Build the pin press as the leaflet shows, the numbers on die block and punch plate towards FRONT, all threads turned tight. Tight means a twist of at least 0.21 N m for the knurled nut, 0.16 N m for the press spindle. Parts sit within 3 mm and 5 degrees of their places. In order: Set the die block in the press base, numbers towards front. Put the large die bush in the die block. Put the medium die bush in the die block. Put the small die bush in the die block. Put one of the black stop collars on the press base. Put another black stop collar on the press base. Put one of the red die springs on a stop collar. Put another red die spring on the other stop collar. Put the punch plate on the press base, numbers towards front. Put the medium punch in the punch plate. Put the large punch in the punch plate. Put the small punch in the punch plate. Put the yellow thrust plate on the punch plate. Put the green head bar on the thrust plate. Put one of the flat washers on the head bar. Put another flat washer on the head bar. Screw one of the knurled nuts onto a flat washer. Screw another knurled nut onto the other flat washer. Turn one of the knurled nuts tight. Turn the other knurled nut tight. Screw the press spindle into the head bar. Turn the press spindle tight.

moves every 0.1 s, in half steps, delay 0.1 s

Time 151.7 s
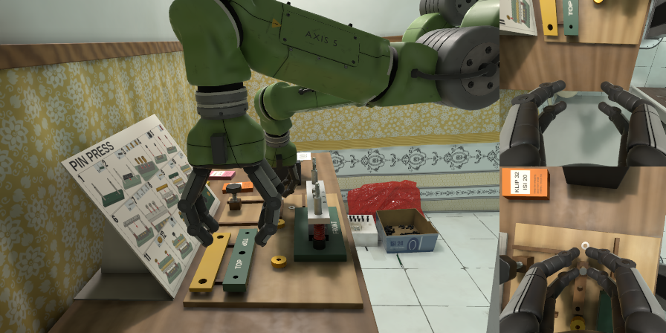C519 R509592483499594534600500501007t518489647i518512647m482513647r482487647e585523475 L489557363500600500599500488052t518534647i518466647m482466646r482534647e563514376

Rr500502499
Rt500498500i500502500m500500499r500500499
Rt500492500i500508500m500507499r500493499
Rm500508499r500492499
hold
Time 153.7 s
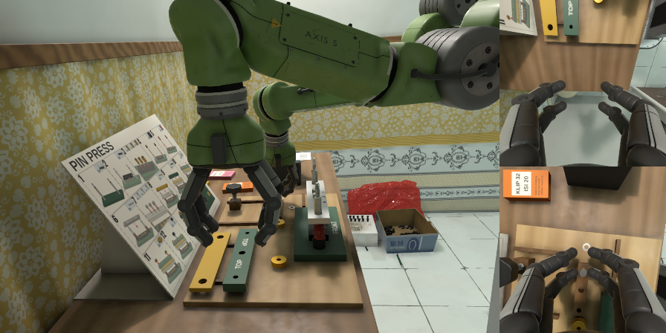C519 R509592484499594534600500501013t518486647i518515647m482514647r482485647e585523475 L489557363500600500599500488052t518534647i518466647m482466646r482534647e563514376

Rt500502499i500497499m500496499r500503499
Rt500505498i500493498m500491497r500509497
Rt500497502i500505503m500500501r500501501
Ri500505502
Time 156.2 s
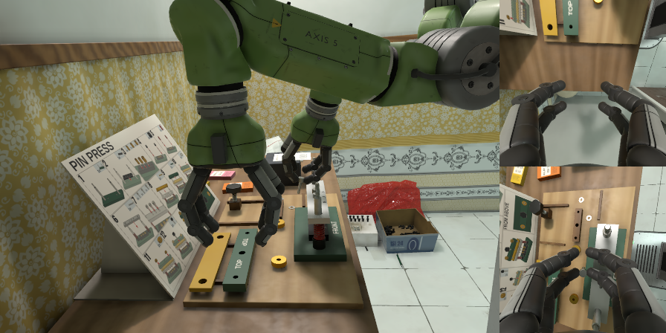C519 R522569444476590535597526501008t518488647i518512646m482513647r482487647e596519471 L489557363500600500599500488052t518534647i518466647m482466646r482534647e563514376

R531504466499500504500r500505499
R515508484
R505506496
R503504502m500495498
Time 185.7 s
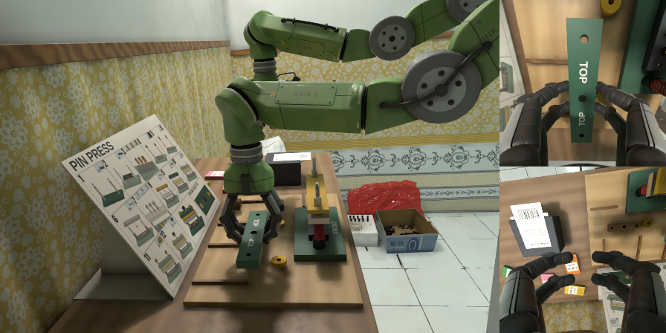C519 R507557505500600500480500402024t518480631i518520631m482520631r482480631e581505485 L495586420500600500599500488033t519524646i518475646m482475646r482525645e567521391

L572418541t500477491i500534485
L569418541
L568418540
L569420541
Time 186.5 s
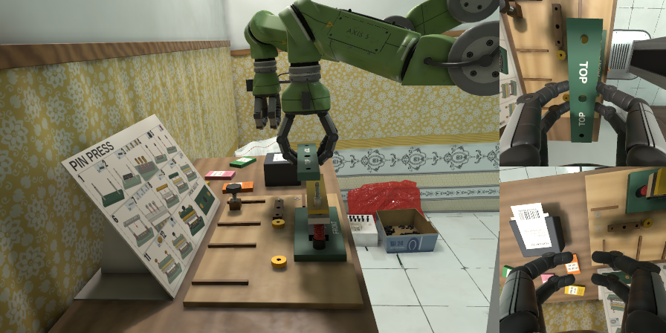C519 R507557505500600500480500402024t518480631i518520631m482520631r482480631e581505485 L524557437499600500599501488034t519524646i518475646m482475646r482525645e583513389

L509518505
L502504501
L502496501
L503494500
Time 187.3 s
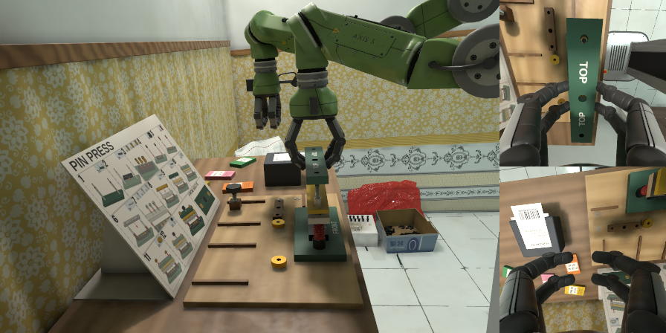C519 R507557505500600500480500402024t518480631i518520631m482520631r482480631e581505485 L527561439500600500599500488034t519524646i518475646m482475646r482525645e584514389

L501494498
hold
L502494497
hold
L503494500
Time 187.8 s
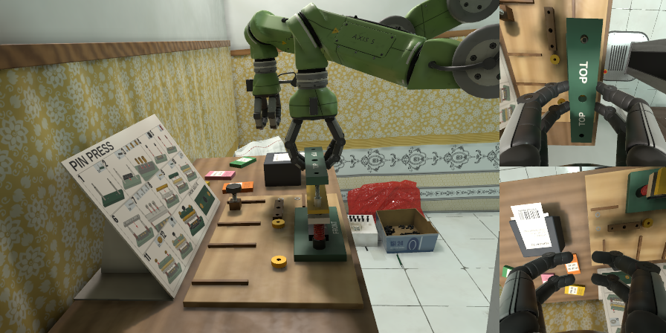C519 R507557505500600500480500402024t518480631i518520631m482520631r482480631e581505485 L527561438500600500599500488034t519524646i518475646m482475646r482525645e584514389

hold
L503496500
L503500500
L502504501
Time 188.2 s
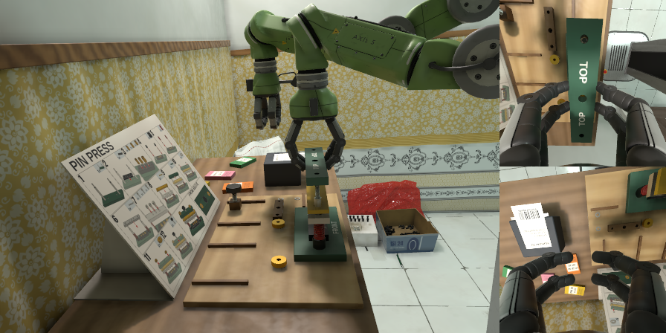C519 R507557505500600500480500402024t518480631i518520631m482520631r482480631e581505485 L527562439500600500599500488034t519524646i518475646m482475646r482525645e584514389

L503504500
L503502500
hold
hold
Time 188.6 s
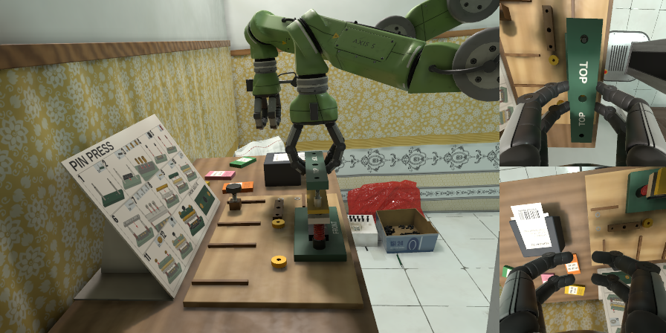C519 R507557505500600500480500402024t518480631i518520631m482520631r482480631e581505485 L527564439500600500599500488034t519524646i518475646m482475646r482525645e584515389

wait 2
L501508498
L501522498
L502522497
L503512500
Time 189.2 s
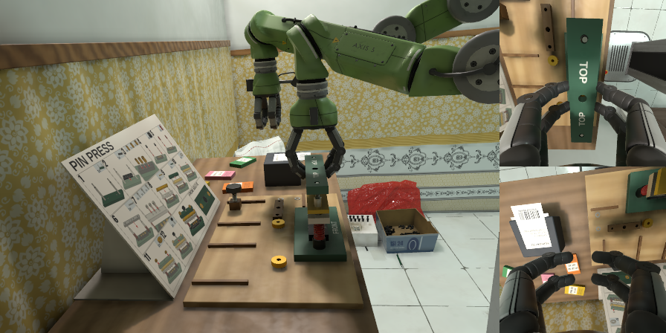C519 R507557505500600500480500402024t518480631i518520631m482520631r482480631e581505485 L527567439500600500599500488034t519524646i518475646m482475646r482525645e584516389

L503504500
hold
hold
L502500497t500483494i500530489m500524491r500471489
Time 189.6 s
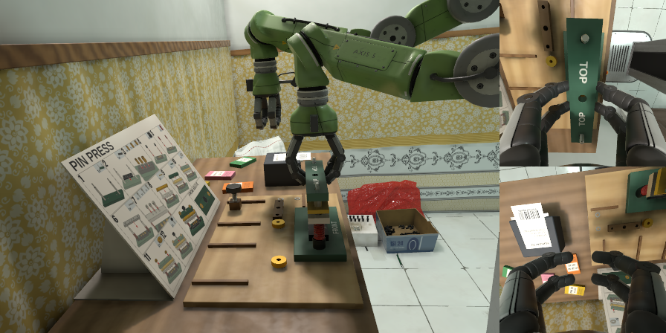C519 R507557505500600500480500402024t518480631i518520631m482520631r482480631e581505485 L527569439500600500599500488034t519524646i518475646m482475646r482525645e584517388

Lt500497502i500513499m500513499r500487499
Lt500522506i500483506m500483506r500516506
Lt500542503i500458503m500458503r500540504
Lt500544498i500460500m500460500r500544500
L503500500t500527496i500470496m500469496r500535496
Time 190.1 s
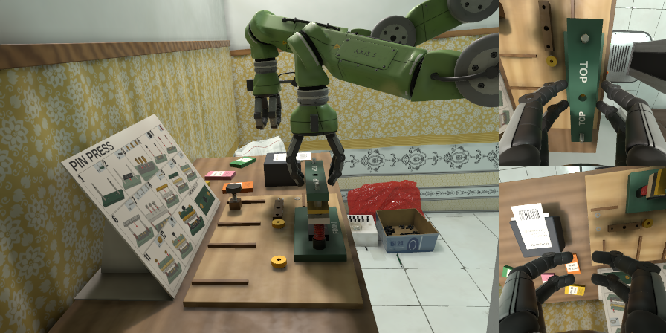C519 R507557505500600500480500402024t518480631i518520631m482520631r482480631e581505485 L527569439500600500599500488068t519545652i518460652m482460652r482539651e584517388

Lt500512496i500483495m500483495r500517495
Lt500504499m500490497
Lt500504499
hold
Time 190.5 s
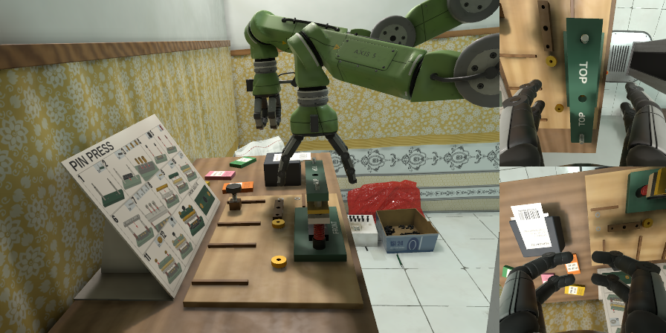C519 R507557505500600500480500402024t518480631i518520631m482520631r482480631e581505485 L527569439500600500599500488126t519573647i518428647m482428647r482573647e584517388

Lt500499500i500501500m500501500
L499492494t500491500i500507500m500506500r500494500
L497480490t500487500i500512500m500512500r500488500
L487474475t500489500i500512500m500512500r500488500
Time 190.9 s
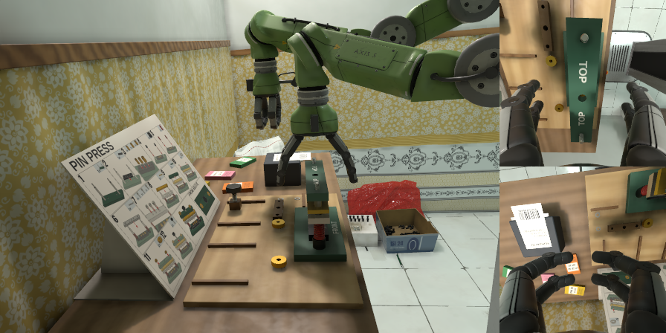C519 R507557505500600500480500402024t518480631i518520631m482520631r482480631e581505485 L527569438500600500599500488126t519572647i518429647m482428647r482572647e584517388

Rt500501500i500499500m500499500r500501500 L471474450t500491500i500511500m500511500r500489500
R502508494 L458478427t500494500i500512500m500511500r500489500
R500526487500498500500 L452484415t500495500i500512500m500511500r500489500
R500548480 L449486412t500495500i500512500m500511500r500489500
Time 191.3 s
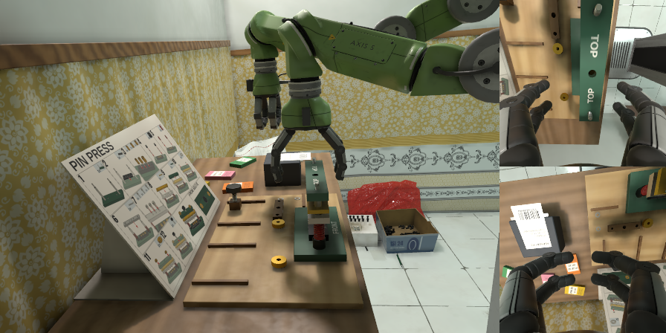C519 R507558505500600500480500402023t518481631i518519631m482519631r482481631e581506485 L521564429500600501599500488099t519558647i518444647m482443647r482557647e584515387

R504570472500496500500e504512495 L447484411t500493499i500512495m500511496r500489497e479504494
R513580467500494500500 L449484412t500492500i500512491m500511493r500489493
R525582464502494501500 L449484412t500491500i500512485m500512487r500488488
R541578463500496503500 L449484412t500491497i500511488m500512487r500488486
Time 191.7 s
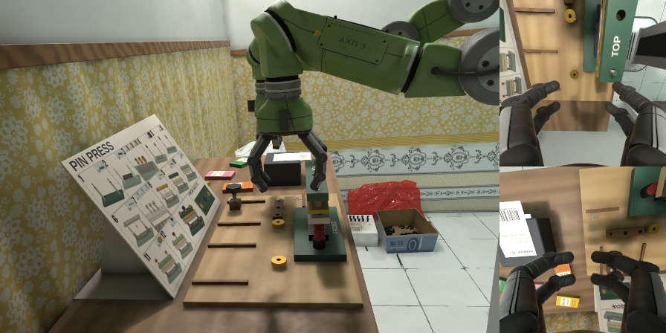C519 R508572500501600500483500402022t518481631i518519631m482519631r482481630e583509484 L509561410501600501599500488074t519551647i518460643m482458644r482542644e580515385

R554572466500496503500 L450484411t500491493i500510492m500511490r500489490
R563564468500496500500 L450486414t500491490i500510498m500511496r500489495
R566560470500496500500 L451488416t500489487i500506500m500510499r500490499
R554552476 L458494430t500489490i500505500m500505500r500495500
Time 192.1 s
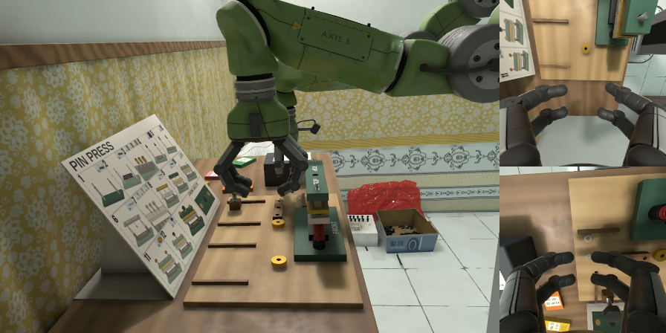C519 R518588492500600500486500401022t518481631i518519631m482519631r482481630e594515481 L498558390501600501599499488050t519539640i518473631m482472631r482528631e572514383

R535540484 L471500450t500491494i500505500m500505500r500495500
R518522493 L485504473t500494498
R508508499 L495502491t500495500m500502500
R503500500 Lt500494500i500501500
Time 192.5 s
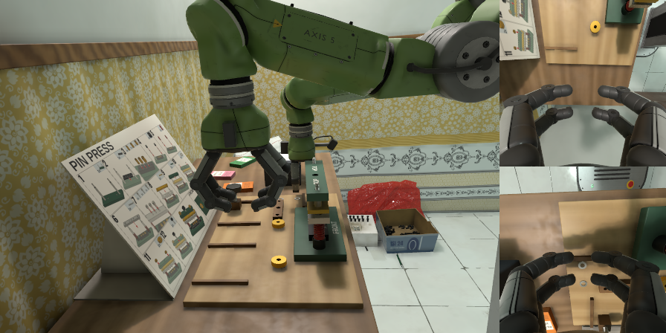C519 R526597488500600500487500401022t518481631i518519631m482519631r482481630e601517479 L491558379501600501599499488031t519527631i518479631m482479631r482521631e566513380

Re506516499 Lt500496500i500502499m500502499r500498499
Re503516500 Lt500495498i500506497m500506497r500494497
Lt500500499i500501500m500501500r500499500
Lt500499501i500498501m500498501r500502501
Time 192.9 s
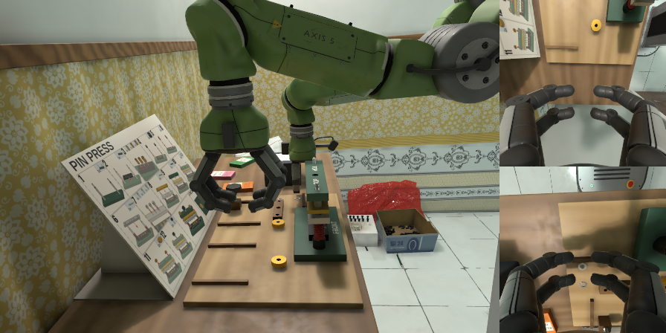C519 R526597488500600500487500401022t518481631i518519631m482519631r482481630e602519479 L491558379500600500599500488023t519521630i518482630m482482630r482518630e566513380

Lt500500501
Lr500502501
hold
L503498502
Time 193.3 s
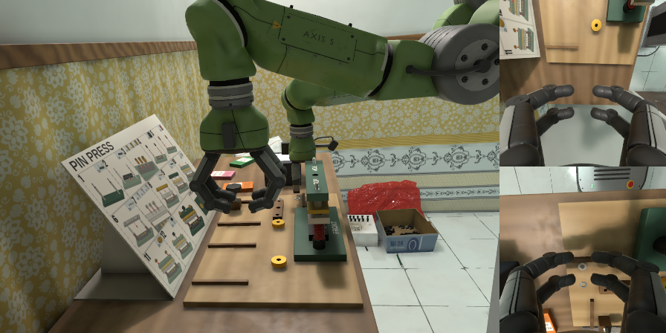C519 R526597488500600500487500401022t518481631i518519631m482519631r482481630e602519479 L491558379500600500599500488024t519520630i518480631m482480631r482520631e566513380

hold
hold
R502500501
R502512501
R502522501500498500500
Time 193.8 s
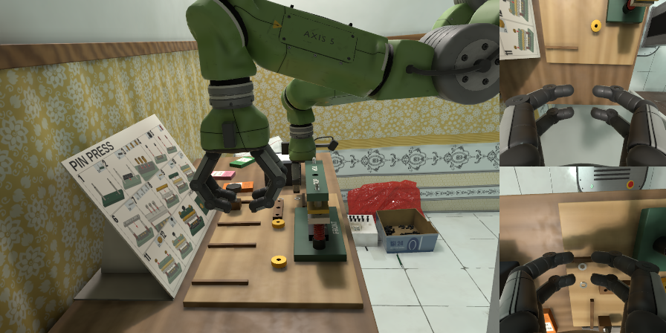C519 R526597488500600500487500401022t518481631i518519631m482519631r482481630e602520479 L491558379500600500599500488024t519520630i518480631m482480631r482520631e566513380

R502526501
R502524501
R503518500
R500510500
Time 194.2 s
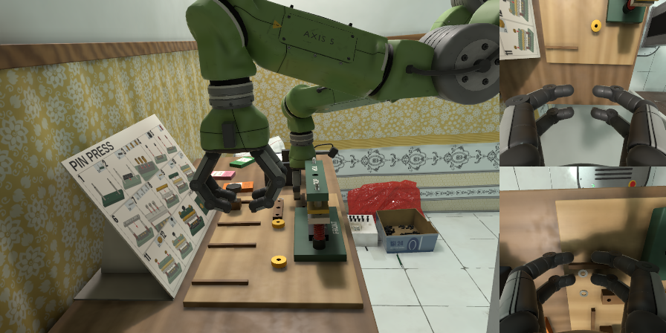C519 R527603489501600500488500401022t518481631i518519631m482519631r482481630e600521479 L491558379500600500599500488024t519520630i518480631m482480631r482520631e566513380

R503506500
hold
hold
Rt500502500i500497500m500497500r500503500
Rt500504500i500495500m500495500r500505500
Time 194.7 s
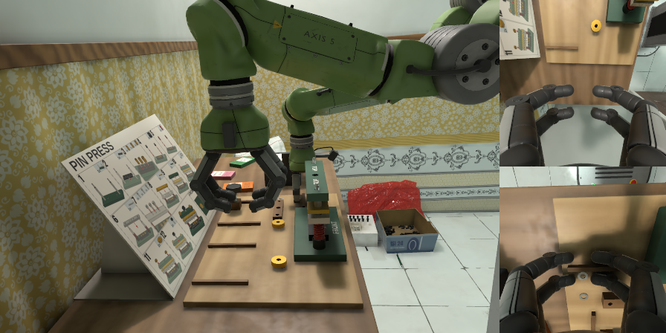C519 R526604489500600500488500401022t518481631i518519631m482519631r482481630e600521479 L491558379500600500599500488024t519520630i518480631m482480631r482520631e566513380

hold
Rt500504500i500495500m500495500r500505500
Rt500503500i500495500m500495500r500505500
Rt500503500i500495500m500495500r500505500
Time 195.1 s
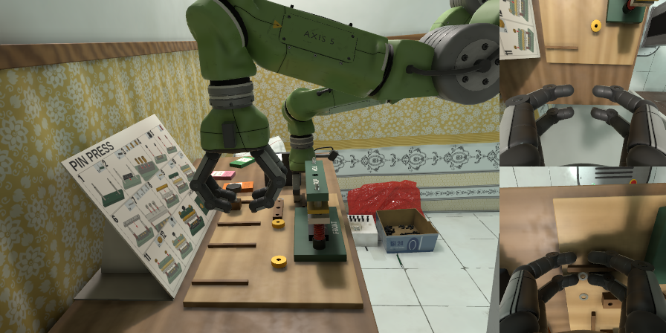C519 R526604489500600500488500401013t518485631i518514631m482514631r482487630e600521479 L491558379500600500599500488024t519520630i518480631m482480631r482520631e566513380

Rt500504500i500495500m500498500r500502500
Rt500504500i500495500m500500499r500500499
Rt500504500i500495500m500500499r500500499
Rt500504500i500495500
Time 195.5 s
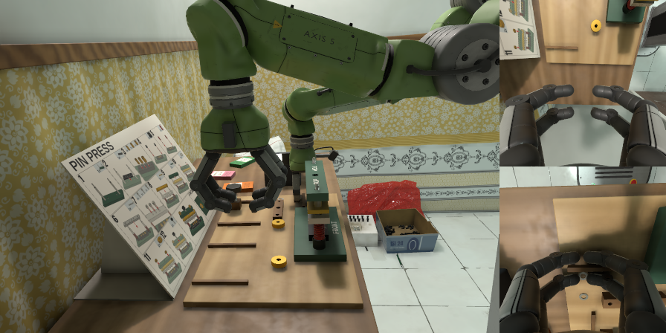C519 R526604489500600500488500401002t518490631i518508631m482513631r482487631e600521479 L491558379500600500599500488024t519520630i518480631m482480631r482520631e566513380

Rt500504500
Rt500504500
Rt500499500i500499500
Rt500501498i500496497m500496498r500504498
Rt500502497i500494496m500495497r500505497
hold
Ri500495498
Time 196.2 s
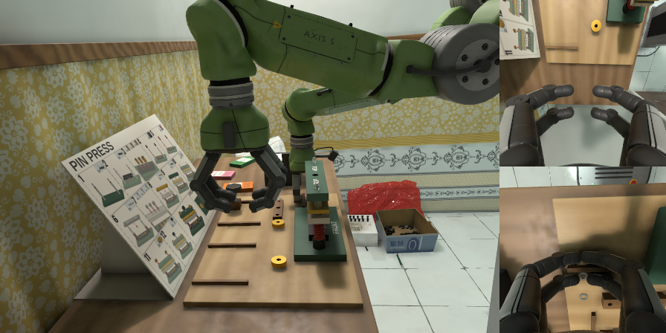C519 R526604489500600500488500401000t518492630i518504630m482513630r482487630e600521479 L491558379500600500599500488024t519520630i518480631m482480631r482520631e566513380

Rt500502499
Rr500505498
R502496501
R502480501
R500460500
R501432498t500501500i500498499m500497499r500503499
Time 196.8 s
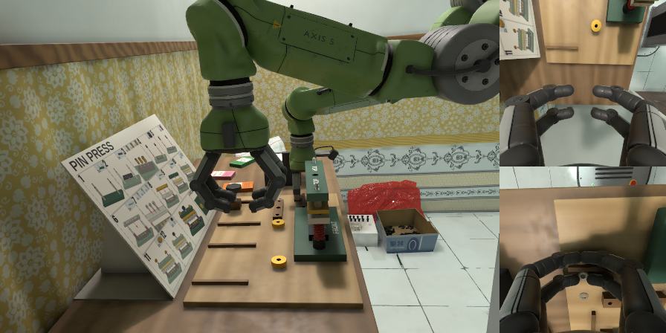C519 R527603489500600500488500401000t518492630i518504630m482513630r482487630e601521479 L491558379500600500599500488024t519520630i518480631m482480631r482520631e566513380

R503412500
R501402498
R502400497t500501499
R505402481498492499500
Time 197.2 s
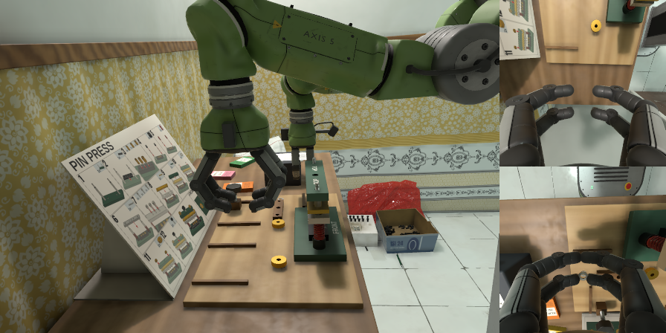C519 R527585489499600500488500401000t518492631i518504630m482513630r482487631e603516479 L491558379500600500599500488024t519520630i518480631m482480631r482520631e566513380

R509412462498484499500
R518434438500476500500i500498499
R524456417501468498500
R525476408500464497500
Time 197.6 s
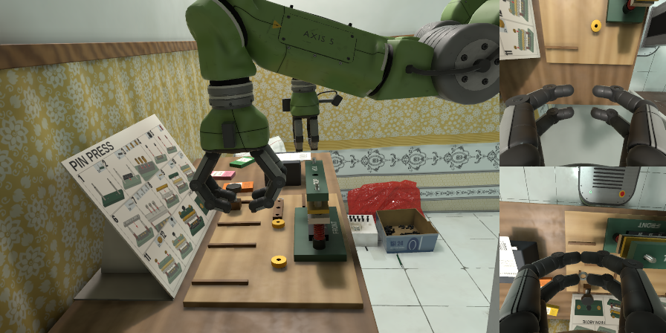C519 R529567481499600500498500400000t518491630i518504630m482513630r482487631e606510479 L491558379500600500599500488024t519520630i518480631m482480631r482520631e566513380

R524490410498464499500
R519500429498472499500
R513506454497482498500
R507508478
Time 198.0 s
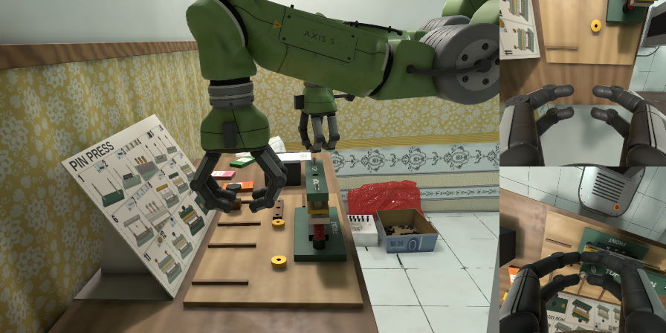C519 R533564463499600501523501403000t518491630i518504630m482513630r482487631e608508480 L491557379500600500599500488024t519520630i518480631m482480631r482520631e566513380

R503508492
R503504500499498502500
hold
R503498500500500500500
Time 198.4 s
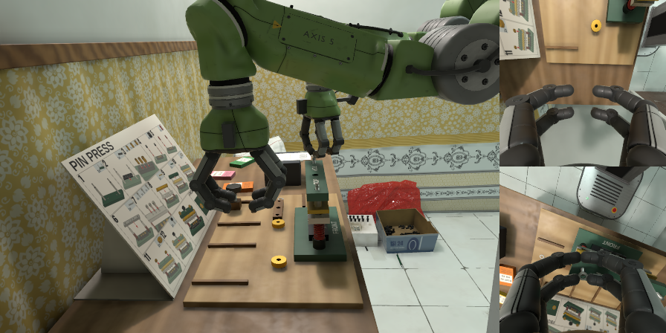C519 R534566460500600500527500404000t518491630i518504630m482513630r482487631e608509480 L491558379500600500599500488024t519520630i518480631m482480631r482520631e566513380

hold
hold
R500504500
R499510502
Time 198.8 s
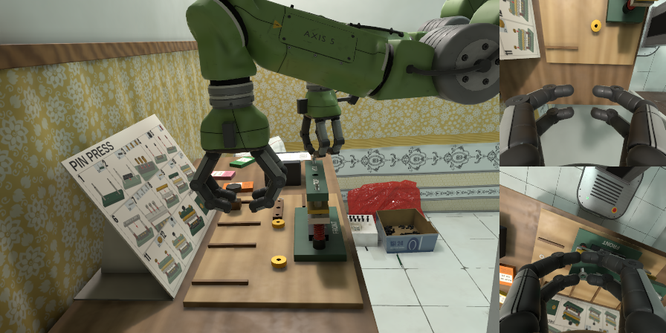C519 R534566460500600500527500404000t518491630i518504630m482513630r482487631e608509480 L491558379500600500599500488024t519520630i518480631m482480631r482520631e566513380

R499512502
R502510501
hold
hold
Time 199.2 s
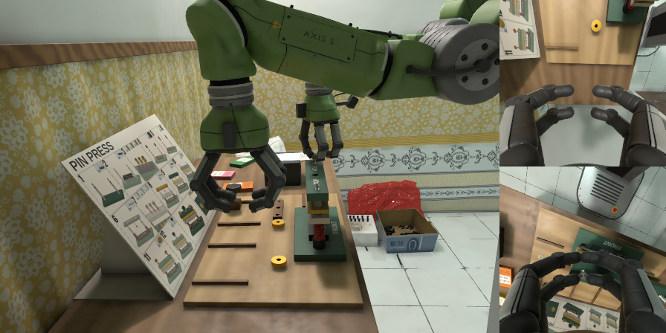C519 R534568460500600500527500404000t518491630i518504630m482513630r482487631e608510479 L491558379500600500599500488024t519520630i518480631m482480631r482520631e566513380

R503500500
hold
hold
R502504501
R502510501
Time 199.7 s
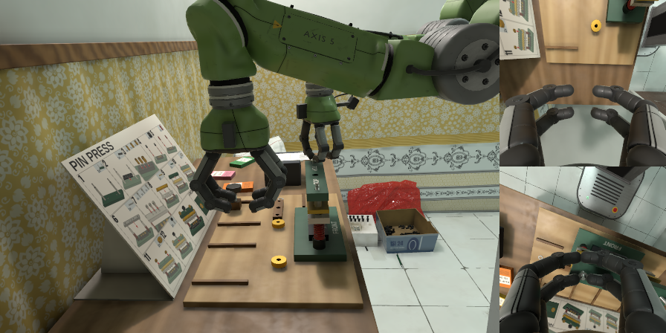C519 R534568460500600500527500404000t518491630i518504630m482513630r482487631e608510480 L491558379500600500599500488024t519520630i518480631m482480631r482520631e566513380

R503508500t500499500i500502499m500499499r500501499
Rt500494500i500509500m500502500r500497499
Rt500491500i500513500m500505500r500495500
hold
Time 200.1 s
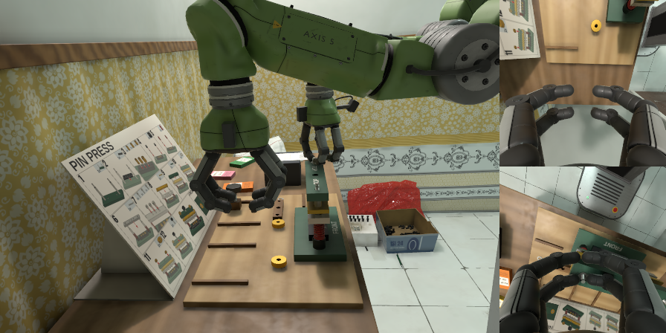C519 R534570460500600500527500404005t518488630i518509630m482513630r482487630e608510480 L491558379500600500599500488024t519520630i518480631m482480631r482520631e566513380

hold
Rr500498500
hold
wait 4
R502482501
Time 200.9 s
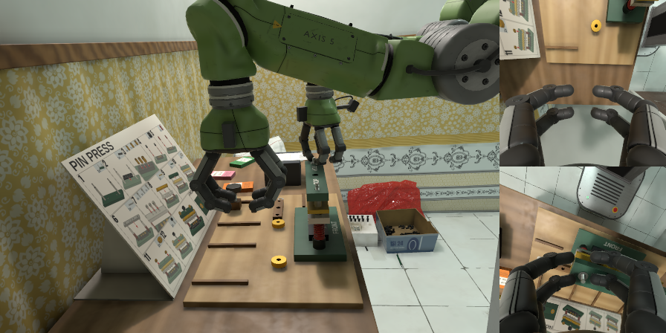C519 R534570460500600500527500404020t518482630i518518630m482518630r482482630e608510480 L491558379500600500599500488024t519520630i518480631m482480631r482520631e566513380

R498468506500496500500
R488466521500480500500
R477472540500460500500t500499500i500501500m500501500r500499500
R464492560500442500500
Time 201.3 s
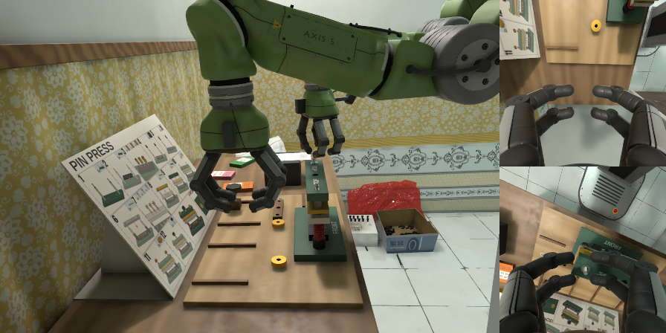C519 R533565462500600500533500406020t518482630i518518630m482518630r482482630e607509479 L491558379500600500599500488024t519520630i518480631m482480631r482520631e566513380

R455516574500430500500
R452530579502426501500
R453534577502426501500
R455538574502428501500
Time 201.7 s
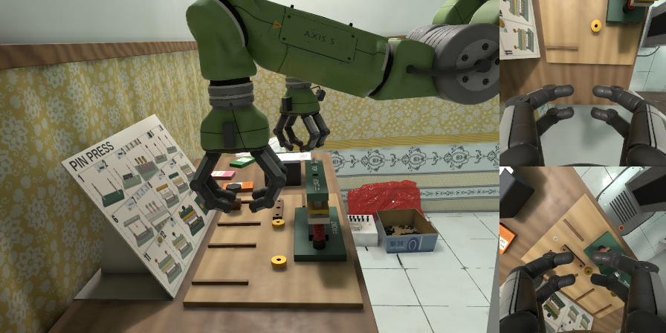C519 R523567477500600499574499432021t518481630i518519630m482519630r482481630e599513479 L491558379500600500599500488024t519520630i518480631m482480631r482520631e566513380

R458546571503434502500
R465562559503444502500
R475576546500456503500
R486584527500474503500
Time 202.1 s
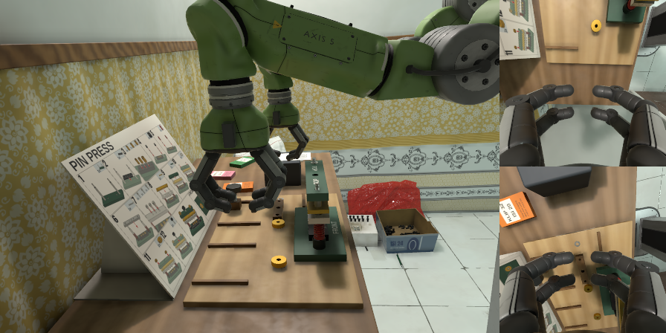C519 R514577491501600499597499475022t518481630i518519630m482519630r482481630e589518481 L491558379500600500599500488024t519520630i518480631m482480631r482520631e566513380

R494584511503488502500
R500568503
R503546500
R503522500
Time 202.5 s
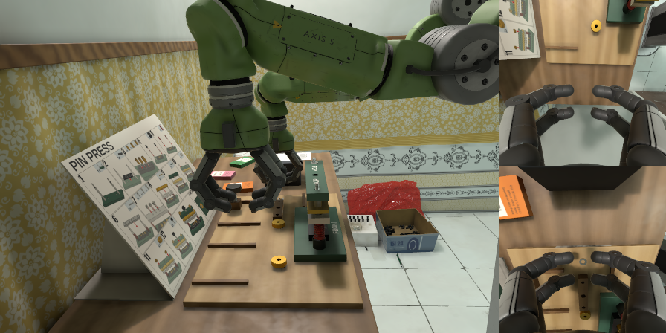C519 R511594495501600500599499488022t518481630i518519630m482519630r482481630e586523482 L491558379500600500599500488024t519520630i518480631m482480631r482520631e566513380

R503506500
R501500498
hold
R501502498
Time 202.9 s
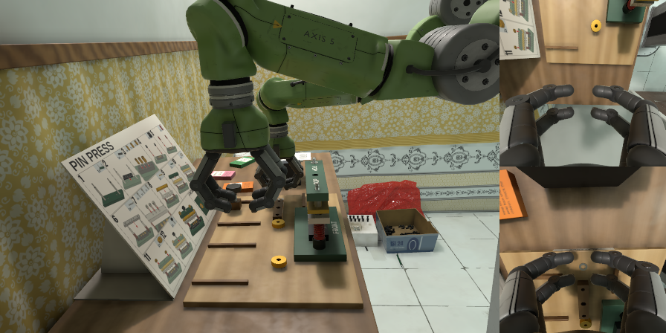C519 R511597495500600500599500488022t518481630i518519630m482519630r482481630e586523482 L491557379500600500599500488024t519520630i518480631m482480631r482520631e566513380

R501512498
R502522497
R504526498
R503524500
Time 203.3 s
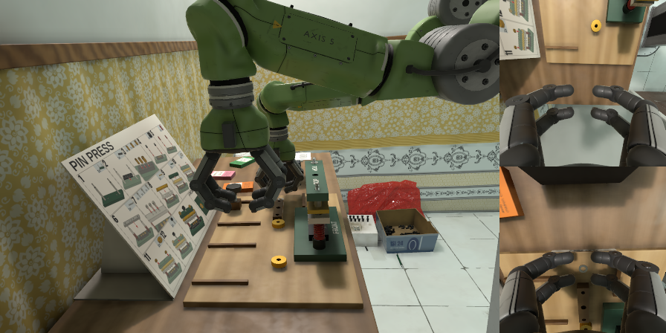C519 R511600495500600500599500487022t518481630i518519630m482519630r482481630e586524482 L491558379500600500599500488024t519520630i518480631m482480631r482520631e566513380

R503518500499500502500
R500510500
R502506501
hold
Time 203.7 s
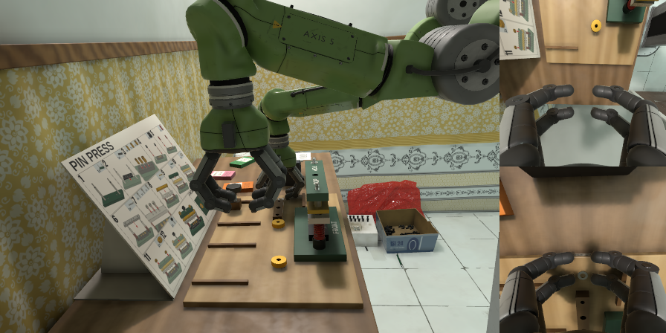C519 R511604495500600500599500488022t518481630i518519630m482519630r482481630e586525482 L491558379500600500599500488024t519520630i518480631m482480631r482520631e566513380

hold
Rt500503500i500498500m500498500r500502500
Rt500505500i500496500m500495500r500505500
hold
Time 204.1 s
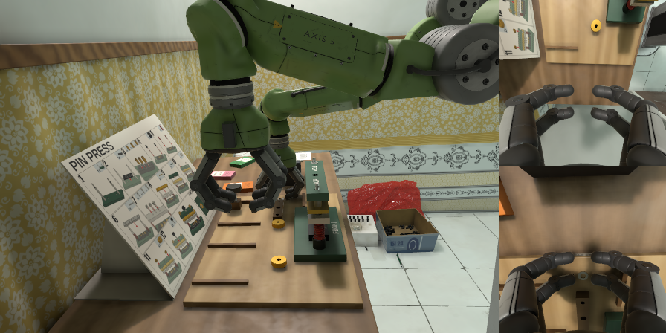C519 R511604495500600500599500488020t518482630i518518630m482519630r482482630e586525482 L491558379500600500599500488024t519520630i518480631m482480631r482520631e566513380

Rt500504500i500496500r500505500
Ri500496501m500496501r500504501
Rt500502501i500496501m500496501r500504501
Rt500503500i500496500m500495500r500505500
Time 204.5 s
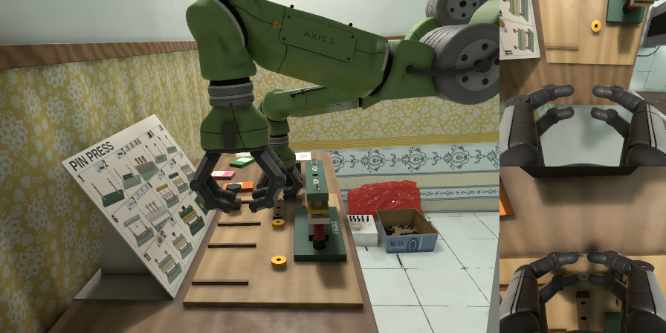C519 R511604495500600499599500488010t518487630i518514630m482514630r482487631e585525482 L491558379500600500599500488024t519520630i518480631m482480631r482520631e566513380

R503502500t500503500i500495500m500495500r500505500
Rt500504500i500495500m500499500r500501500
Rt500504500i500495500
Rt500504500i500495500
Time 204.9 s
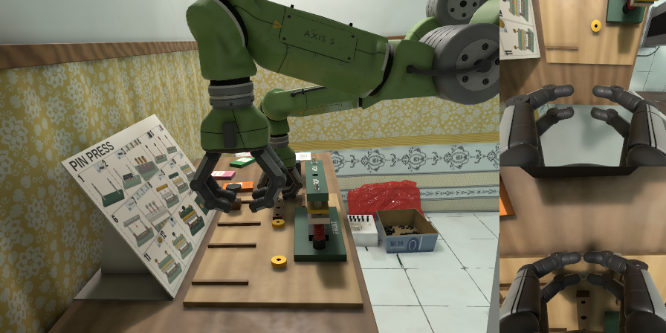C519 R511604495500600499599500488001t518491631i518508631m482513631r482488631e586524482 L491558379500600500599500488024t519520630i518480631m482480631r482520631e566513380

Rt500504500
Rt500500499i500498498m500497498r500503498
Rt500501498i500495497m500494497r500506497
hold
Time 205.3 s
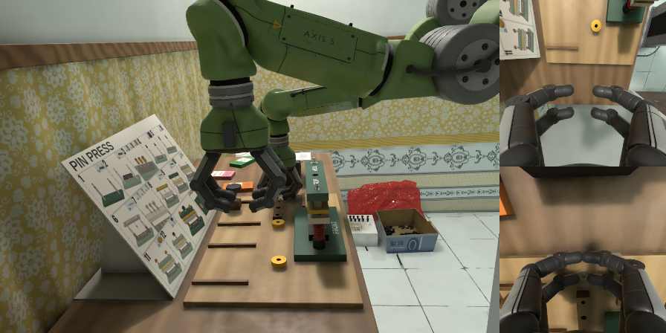C519 R511604495500600500599500488000t518493631i518506631m482513631r482488631e586525482 L491558379500600500599500488024t519520630i518480631m482480631r482520631e566513380

Rt500502498i500496497
hold
R503498500
R503480500
R503456500
R503426500
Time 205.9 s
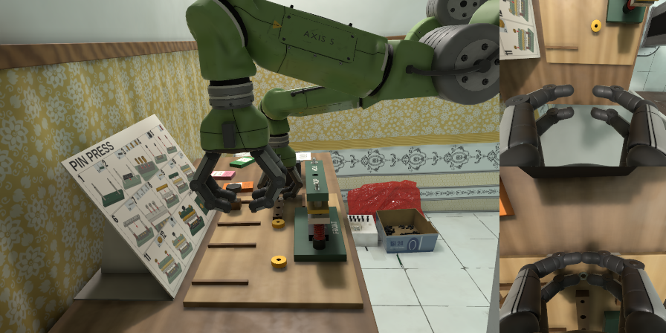C519 R511603495500600500599500488000t518493630i518505629m482513631r482488631e586524482 L491558379500600500599500488024t519520630i518480631m482480631r482520631e566513380

R504406498t500501500i500499499m500496498r500504498
R503396490
R504398478501496498500
R508412453500492497500i500498499
